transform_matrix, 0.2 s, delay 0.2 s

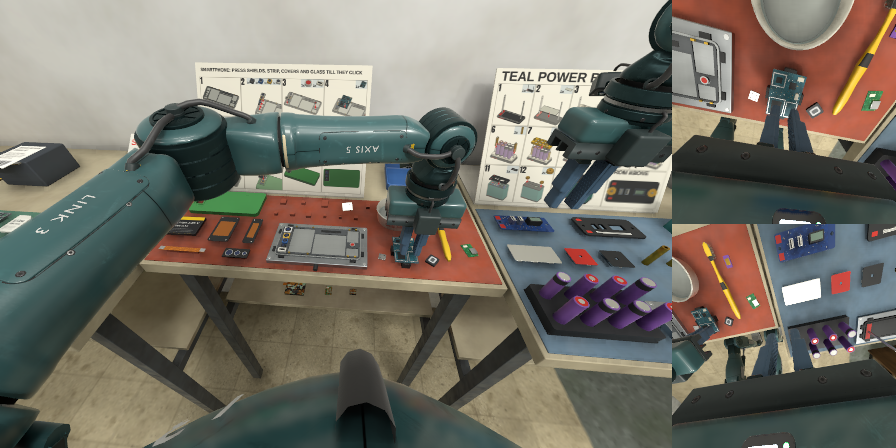R 434 -307 162, 0 0 -100, 0 -100 0, 19. L 431 -106 39, 0 0 -100, 0 -100 0, 13. Base. Camera 112 7 385, 73 6 -68, 8 -100 0
right matrix: 1.000 -0.002 -0.004 0.434 -0.002 -1.000 0.004 -0.307 -0.004 -0.004 -1.000 0.162; gripper: 0.019
left matrix: 1.000 -0.004 -0.003 0.431 -0.004 -1.000 0.000 -0.106 -0.003 0.001 -1.000 0.039; gripper: 0.013
base: 0.000 0.000 0.000

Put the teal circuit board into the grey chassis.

left matrix: 1.000 -0.004 -0.003 0.431 -0.004 -1.000 -0.001 -0.106 -0.003 0.001 -1.000 0.035; gripper: 0.009
